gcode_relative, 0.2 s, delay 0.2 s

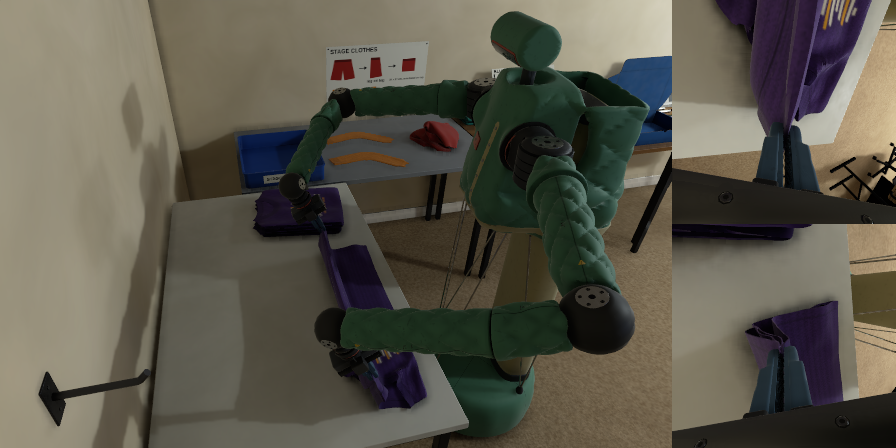R 666 -26 123, -45 -9 -89, -87 -17 46, 3. L 553 596 123, -44 -9 -89, -88 -17 45, 4. Base. Camera 672 1310 1068, -4 -82 -57, -100 4 0

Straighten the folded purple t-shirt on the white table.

T1 G91 G1 X13.5 Y2.6 Z-13.0 A-0.6 B2.6 C0.0 S0.0
T2 G91 G1 X13.5 Y3.4 Z-13.7 A-0.6 B2.7 C0.0 S2.4
